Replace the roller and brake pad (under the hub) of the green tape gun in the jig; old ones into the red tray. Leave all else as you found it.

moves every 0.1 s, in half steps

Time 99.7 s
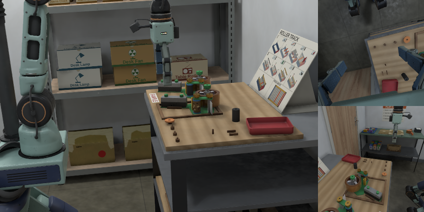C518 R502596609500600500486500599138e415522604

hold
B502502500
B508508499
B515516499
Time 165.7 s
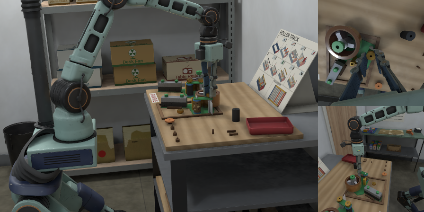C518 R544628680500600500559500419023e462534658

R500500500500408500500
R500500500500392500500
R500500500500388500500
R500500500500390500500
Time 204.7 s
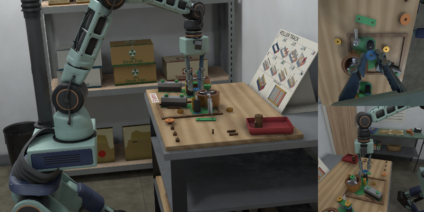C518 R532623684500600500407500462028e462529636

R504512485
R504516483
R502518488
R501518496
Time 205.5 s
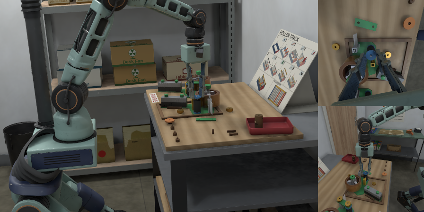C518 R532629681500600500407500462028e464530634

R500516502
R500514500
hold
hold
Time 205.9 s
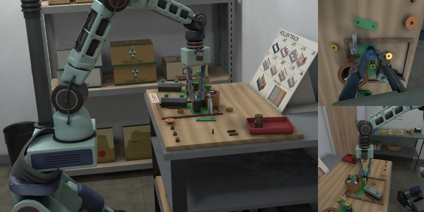C518 R532632681500600500407500462028e465531634

R500504500500500500510
R500504500500500500509
hold
hold
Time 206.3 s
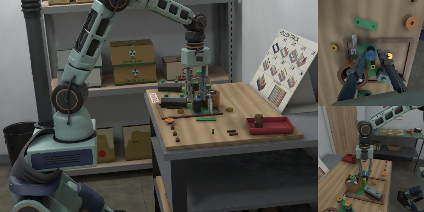C518 R532632681500600500407500462037e465531634

R500498500
R500492500
R500484500
R500472500
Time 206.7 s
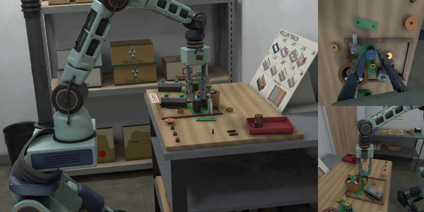C518 R532631681500600500407500462037e464531634

R501466496500496500500
R507464479500470500500
R513470460500438500500
R519484443500412500500
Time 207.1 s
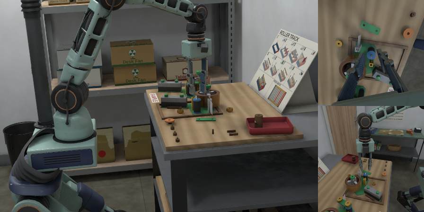C518 R534623677500600500419500442037e462529632

R520498435498400500500
R520512437498402500500
R517522445500412500500
R512528464500442500500
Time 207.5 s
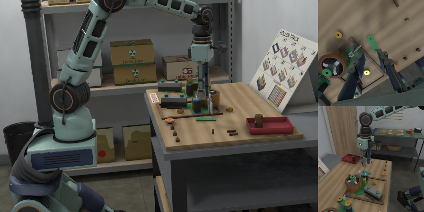C518 R538625664500600500476500403037e463530625

R504528483500474500500
R501518496
hold
hold
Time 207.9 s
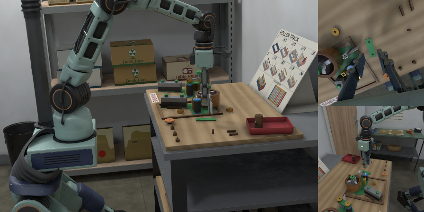C518 R539629662500600500487500401037e465531623

R500510500
R500524500
R500542500
R500554500
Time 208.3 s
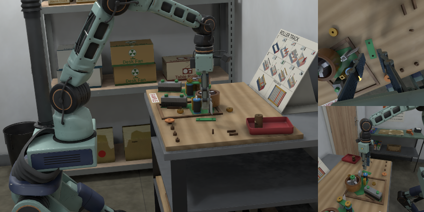C518 R539632662500600500487500401037e466532623

R500556500
R498550500500498500500
R500534500
R500520500
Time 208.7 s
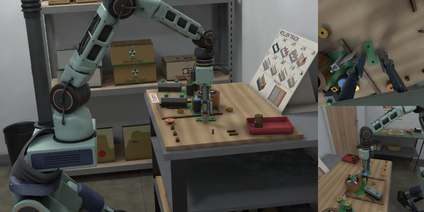C518 R539644662500600500488500401037e471535622

R500510500
hold
hold
R500504500500500500490
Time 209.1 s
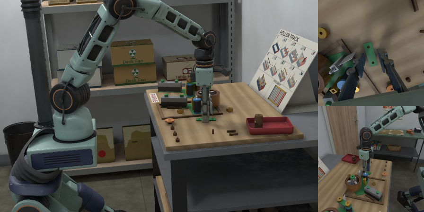C518 R539645662500600500488500401037e471535622

R500504500500500500490
R500504500500500500490
R500504498500500500490
R500504498500500500490
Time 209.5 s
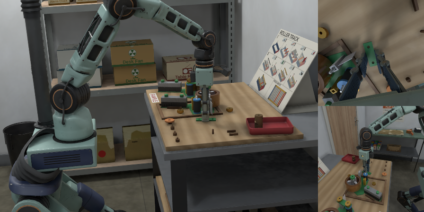C518 R539645662500600500488500401023e471535622

R502502500500500500492
hold
R502502500500500500492
hold
hold
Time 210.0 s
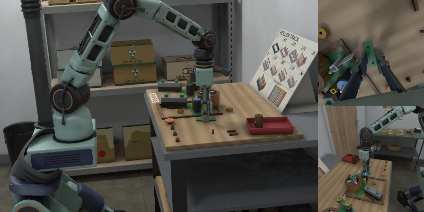C518 R539645662500600500488500401022e471535622

R500492500
R500476500
R500442500
R501412504
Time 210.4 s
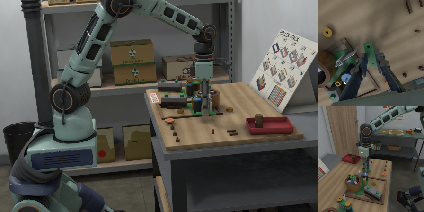C518 R539637662500600500488500401022e468533623

R501400522
R500408546
R500442577
R500482595500500500500
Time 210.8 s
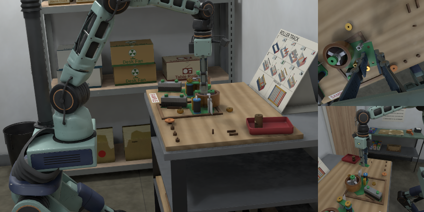C518 R539621674500600500488500401022e465531627

R500506583
R501510552
R499506522
hold
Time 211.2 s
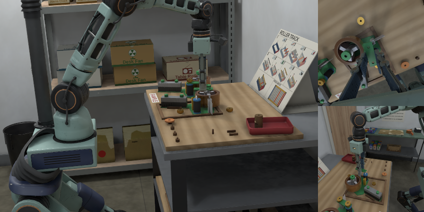C518 R539622684500600500488500401022e470534631

R500500500
hold
hold
R499504496
R499508490
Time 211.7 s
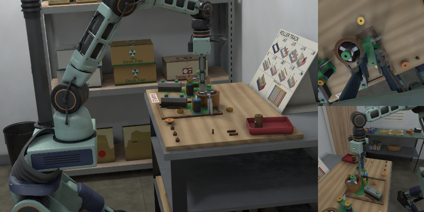C518 R539622684500600500488500401022e470534631

R498514486
R496516484
R496518488
R499518496
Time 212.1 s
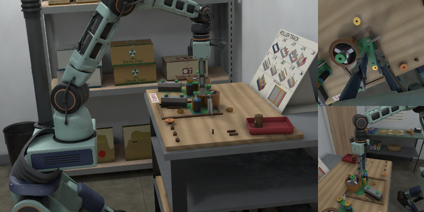C518 R538626681500600500488500401022e469534630

R500518500
R500518500
R500518500
R500516500
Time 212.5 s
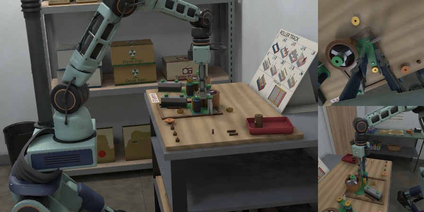C518 R538630681500600500488500401022e471534630

R500510500
hold
hold
R500502500500502500510
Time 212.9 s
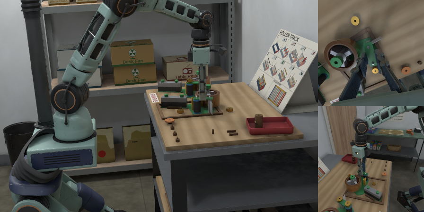C518 R538630681500600500488500401022e471534630

R500502500500502500509
hold
hold
R500494500
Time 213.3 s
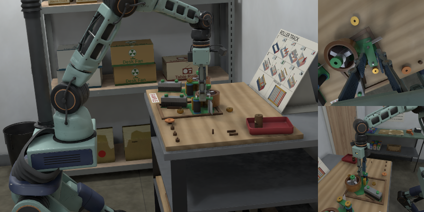C518 R538631681500600500487500401032e471534630

R500486500
R508468501500494500500
R523446503500488500500
R549446504500474500503
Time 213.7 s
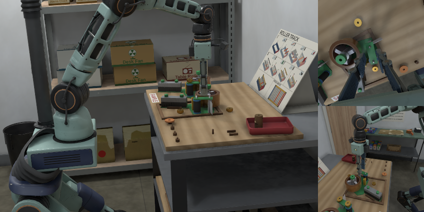C518 R540624681500600500491500400032e471534630

R577466506500458500500
R594502508500450502504
R588538509500454500500
R567566508500464498500
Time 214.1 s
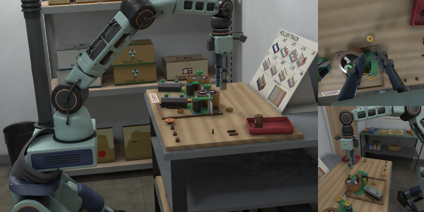C518 R556621682499600501520501402036e486546632

R541584503500478498500
R518576502500490498500
R506556501
R502530502
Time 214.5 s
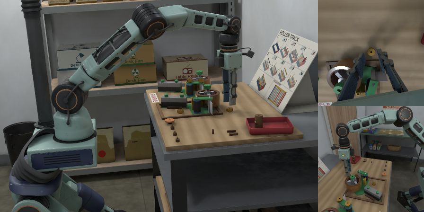C518 R564638683500600500534500406036e493554633

hold
R500502498
hold
hold
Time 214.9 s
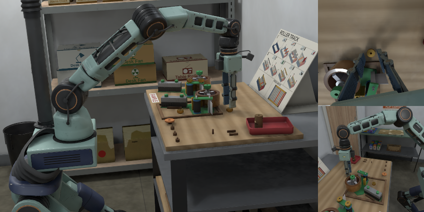C518 R564639683500600500534500406036e493554633

R500512500
R500522500
R500524500
R500518500
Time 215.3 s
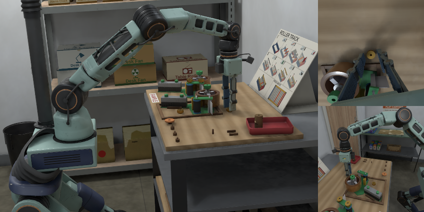C518 R564643683500600500534500406036e493555633

R500510500
hold
hold
R500500500500500500478
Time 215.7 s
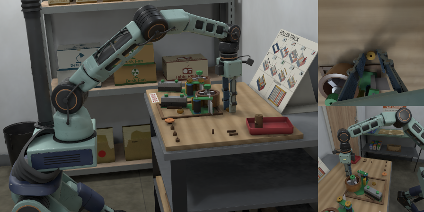C518 R564644683500600500534500406036e494555632

hold
hold
hold
hold
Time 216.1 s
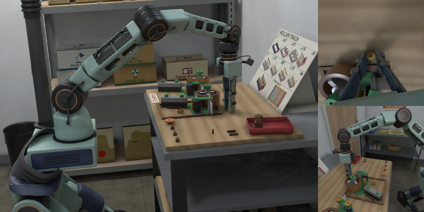C518 R564644683500600500534500406023e494555633

hold
hold
hold
R500490500
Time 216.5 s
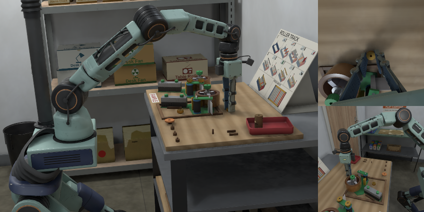C518 R563644683500600500534500406023e494555633

R500474500
R498442500500498500500
R490416497500496500500
R469404492500490500500e468464486
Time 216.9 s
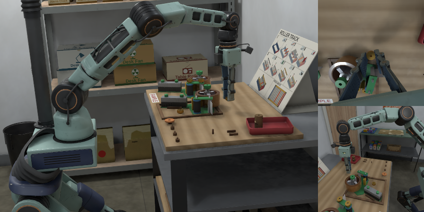C518 R562630683501600500536500407023e491551633

R446410487500484502500
R423440482498478502500
R411470479498472500500
R430500485500478500500
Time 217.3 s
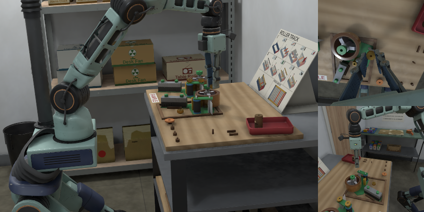C518 R548619679501600500550499413023e478539626

R458514489500488502500e477484479
R483514496e500500486
R496506499500498502500
hold
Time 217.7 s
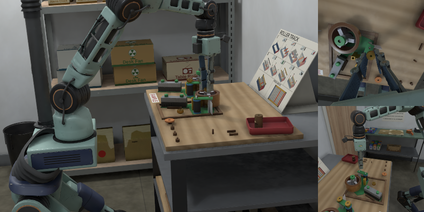C518 R542621678500600500555500416023e474537623

hold
R509510507
R516520512
R513524510
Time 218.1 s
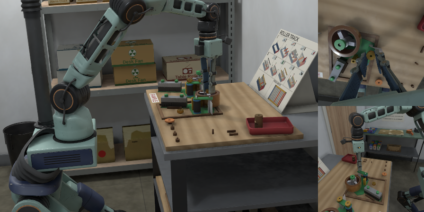C518 R544624680500600500555500416023e477539624

R504520503
R500518500
R500516500
hold
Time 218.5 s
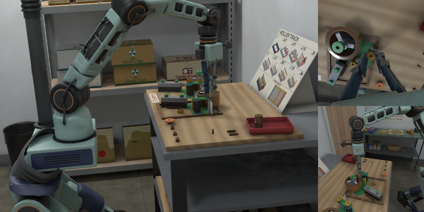C518 R544627680500600500555500416023e478540624

hold
R500504500500544500500
R500504500500588500500
R500504500500602502500
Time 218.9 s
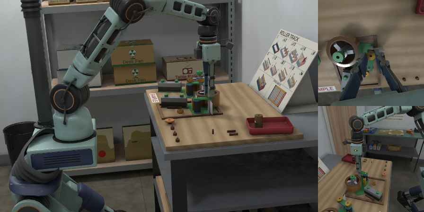C518 R544627680500600500517500401023e477539626

R500504500500606502500
R500504500500606500500
R500504500500606500500
R500504500500604500500
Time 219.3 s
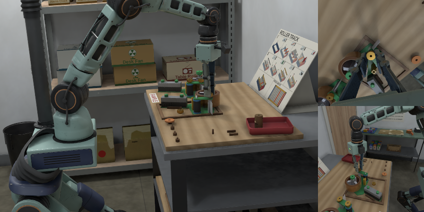C518 R544627680500600500443500418023e474537631

R500504498500606500500
R500504498500608500500
R500504498500606500500
R500504498500606500500
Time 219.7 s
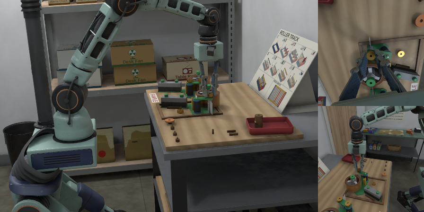C518 R544627680500600500402500482023e472535636

R500504498500608500500
R500504498500608500500
R498504498500606500500
R498504498502606500500
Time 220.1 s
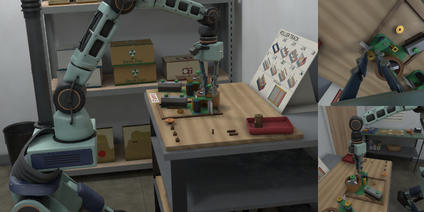C518 R545628680501600500418500557023e469534640

R498504498502606502500
R498504500500608502500
R498502500500608502500
R498502500500606502500
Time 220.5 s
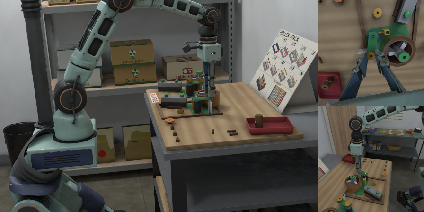C518 R545628680501600500483500599023e468533643

R498502500500606502500
R498502500502606502500
R498502500502604500500
R498502500500604500500
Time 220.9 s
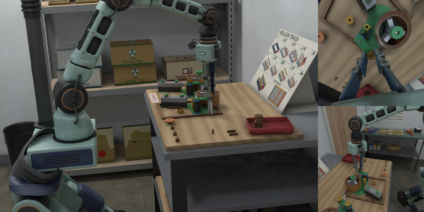C518 R545628680500600500550500586023e466533647

R498502500500604500500
R498502500502606500500
R498502500502604500500
R498502500502606500500
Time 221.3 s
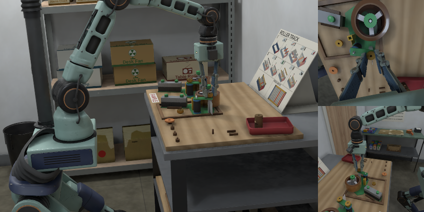C518 R544628680500600500599500515023e465533650

R498502502500604502500
R498502502500604502500
R498502502500606500500
R500502502500604500500
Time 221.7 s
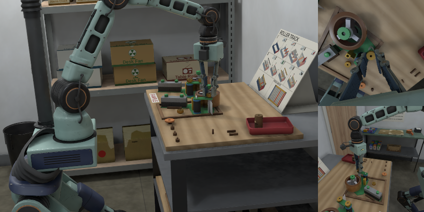C518 R544628680500600500581500441023e464533654

R500502502502598500500
R500502502502576500500
R500502502500550500500
R500502500500538502500e498504516
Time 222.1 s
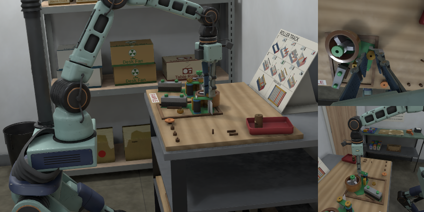C518 R544628680500600500541500409023e463534657

R500504500500534502500e490510546
R500504500500534502500e481522575
R500504500500532500500e480528581
R500502502500520500500
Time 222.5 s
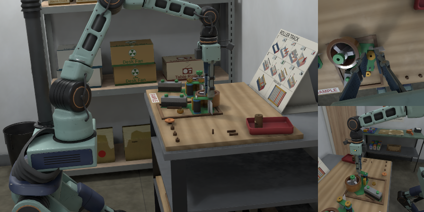C518 R544628680500600500518500402023e459538670

Re495508521
hold
hold
R500502500500498500510
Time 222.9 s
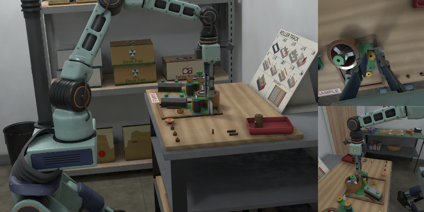C518 R544628680500600500517500401023e459539672

R500502500500498500509
hold
hold
R500500500500492500500
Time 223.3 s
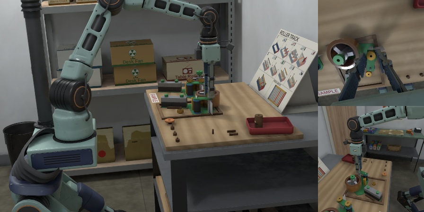C518 R544628680500600500518500402032e459539672

R500500500500454500500
R500500500500412498500
R500498500500392498500
R500500500500388500500
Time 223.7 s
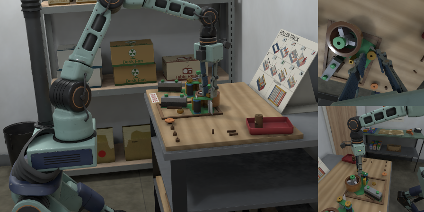C518 R544628680500600500573500432032e459537668

R502500500500388500500
R500500500500388500500
R500498500500388498500
R500498500500390498500
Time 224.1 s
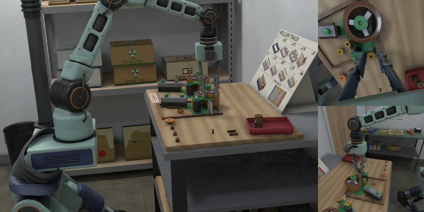C518 R545628680500600500600500509032e461535663

R500500498500390500500
R500502500500388500500
R500500500500388500500
R500498500500388500500
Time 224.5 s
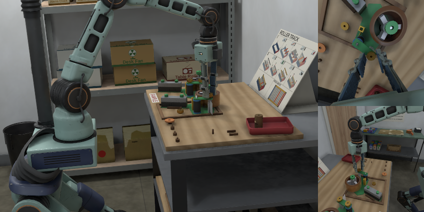C518 R544628680500600500560500580032e462534658

R500500500500390500500
R500500498500388500500
R500500500500390498500
R500500500500388498500
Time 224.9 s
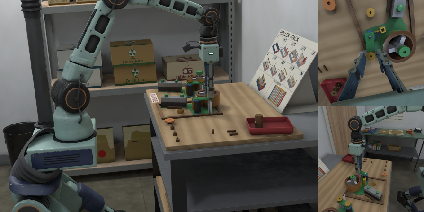C518 R544628680500600500481500598032e464533654

R500500500498386500500
R500500500498388500500
R500500500500390500500e505500489
R500498498500390500500
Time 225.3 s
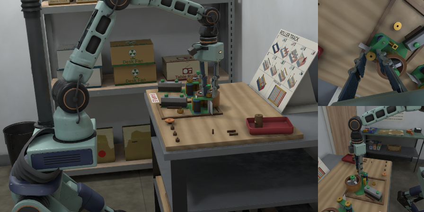C518 R544628680500600500415500552032e465533650

R500500500500390500500
R500500500500388500500
R500500500500386500500
R500500500500390498500
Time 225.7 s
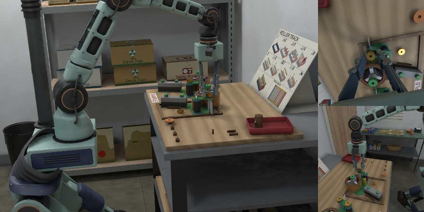C518 R544628680500600500404500471032e467533647

R500500500500390498500
R500500500500388500500
R500500500498388500500
R500500500500388500500
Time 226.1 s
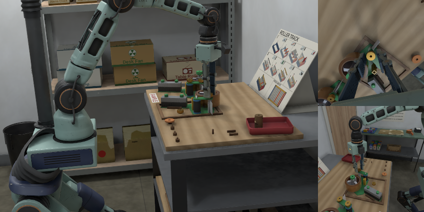C518 R544628680500600500457500410032e468533643

R500500500500390500500
R502500500500396500500
R500500500500436500500
R500500500500478500500
